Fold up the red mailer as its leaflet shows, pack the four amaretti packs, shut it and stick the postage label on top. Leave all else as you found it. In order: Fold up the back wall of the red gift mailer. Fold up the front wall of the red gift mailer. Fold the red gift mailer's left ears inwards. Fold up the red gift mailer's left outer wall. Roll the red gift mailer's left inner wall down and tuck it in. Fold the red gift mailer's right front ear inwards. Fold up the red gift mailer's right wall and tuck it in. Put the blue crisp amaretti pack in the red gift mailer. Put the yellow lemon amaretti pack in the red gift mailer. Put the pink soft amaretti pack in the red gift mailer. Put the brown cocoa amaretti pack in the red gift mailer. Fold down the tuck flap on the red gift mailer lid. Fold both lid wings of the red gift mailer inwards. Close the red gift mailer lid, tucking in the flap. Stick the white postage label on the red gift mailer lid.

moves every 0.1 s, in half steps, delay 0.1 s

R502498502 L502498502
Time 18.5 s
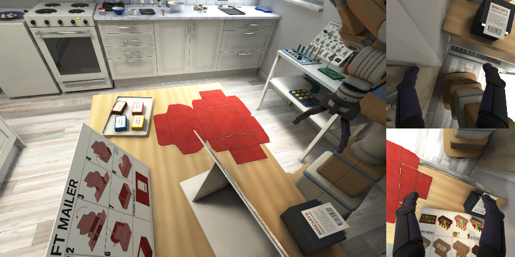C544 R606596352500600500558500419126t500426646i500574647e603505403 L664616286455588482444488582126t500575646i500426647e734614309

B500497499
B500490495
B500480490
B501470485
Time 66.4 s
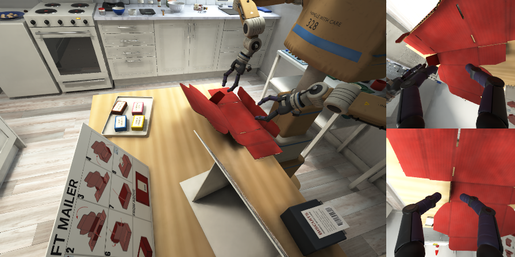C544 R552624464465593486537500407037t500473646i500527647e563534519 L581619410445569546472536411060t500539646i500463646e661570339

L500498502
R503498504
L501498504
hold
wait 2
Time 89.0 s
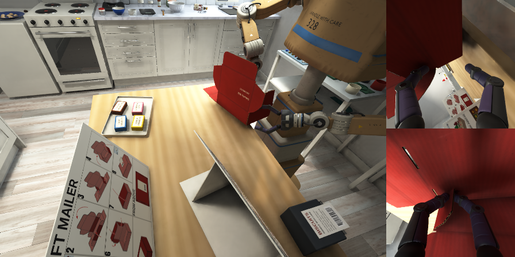C544 R558645462463593492521500402000t500491647i500506646e569551511 L584633410415537538515585450072t500538647i500449646e689586358

Li500510500
Li500508500
Li500505500
hold
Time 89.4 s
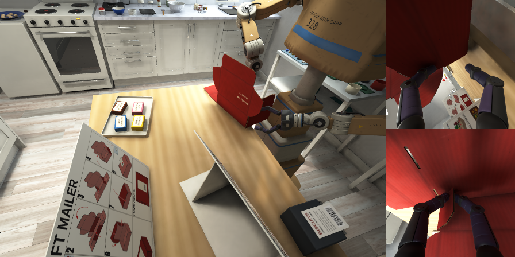C544 R558645462463593492521500402000t500491646i500506646e569551511 L584633410415538538515585450058t500538647i500463647e689586358

L502498502
L513496508504488499500i500498500
L530496514508474499500
L548498507508472497500i500497500
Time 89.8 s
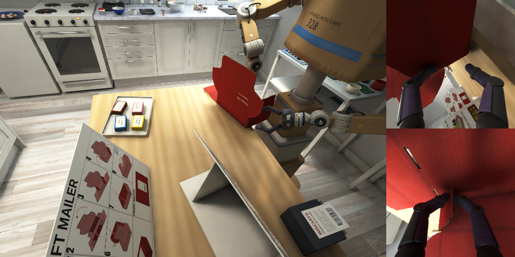C544 R558645461463593492522500402000t500491646i500506646e569551511 L586633410414537534519586453056t500538647i500466646e691586359

L558498494505476495500i500496500
L556502471501488494500
L552508454496504488500i500497501
L549510448496512486500i500497501
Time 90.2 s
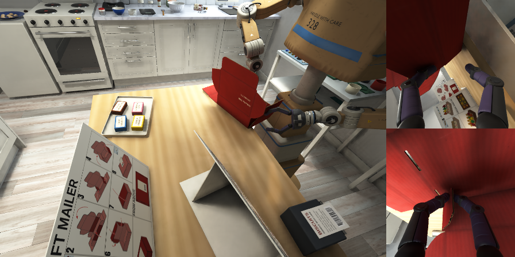C544 R558645462463593492522500402000t500491646i500506646e569551511 L597634407412541524528586458059t500538647i500463646e702585364

L551512450496514488500i500499500
L556512457495512491500i500501500
L562514467495506491500
L566514480499502494500i500501500
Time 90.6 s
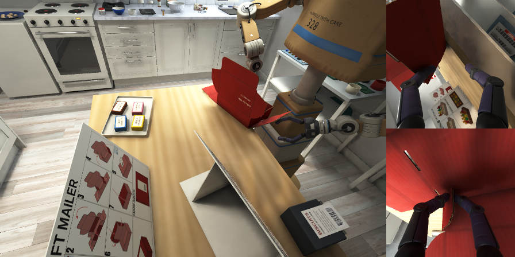C544 R558645461463593492522500402000t500491646i500506646e569550511 L609637396418549530532582452060t500538647i500462647e706574350

L568512494502500498500
L567510512506502499500
L561508531510506501500
L546504550510514501500
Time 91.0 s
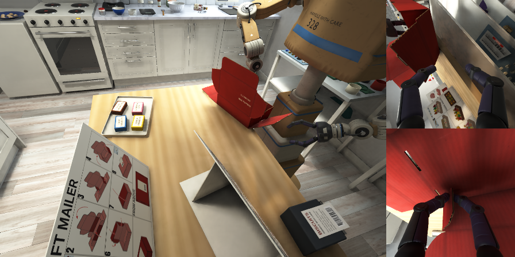C544 R558645461463593492522500402000t500491646i500505646e569550511 L624640396420550533533582454060t500538647i500462647e712567347

L528498565510524499500
L510494569510532499500
L502492568510536499500
L496492567510536502500
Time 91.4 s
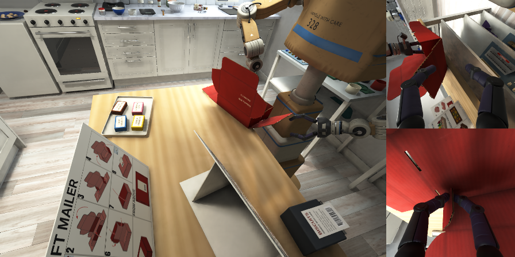C544 R558645461463593492522500402000t500491646i500505645e569550511 L629640410428547551525586455060t500538647i500462647e711568347

Rt500516492i500477485 L492492568513536504500
L486494571513534506500
L482494571513532506500
L478494570515528508500
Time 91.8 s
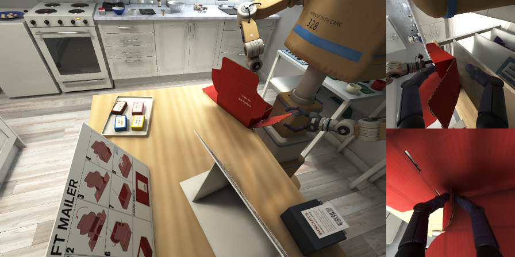C544 R558645461463593492522500402000t500491646i500505645e569550511 L627639425442539571511590459060t500538647i500462647e702573347

L472496569515522508500
L467496565513518508500
L467496564513516508500
L476496544509510507500
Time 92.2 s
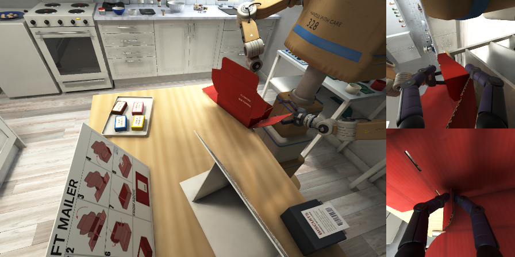C544 R558645461463593492522500402000t500491646i500506645e569550511 L620638440451527583499595469060t500538647i500462647e692583353

L491498520
hold
hold
L488500502498496500500
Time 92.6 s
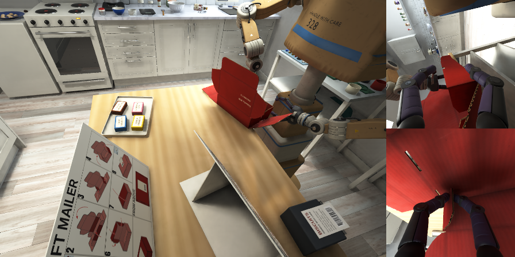C544 R558645461463593492522500402000t500491646i500506645e569550511 L618638444453524585496596471060t500538647i500462647e687586357

L474502502496492503500
L468502503497490505500
L472502502499490504500
L480500489
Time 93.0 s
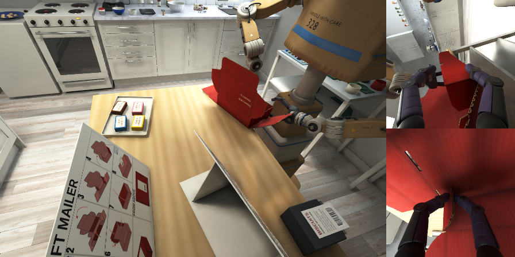C544 R558645461463593492522500402000t500491646i500506645e569550511 L613639444448524582496595470060t500538647i500462647e686587359

L486498474
L487498468498502500500
L487498468t500500499
L487498468500502500500
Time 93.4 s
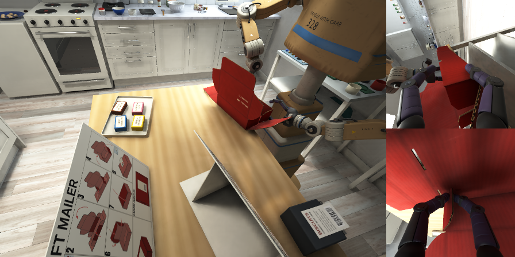C544 R558645461463593492522500402000t500491646i500505645e569550511 L609639438447524582495595469059t500538647i500462647e685587358

L485498468500502500500
L485498470500502500500
L485498470500504500500
L483498470
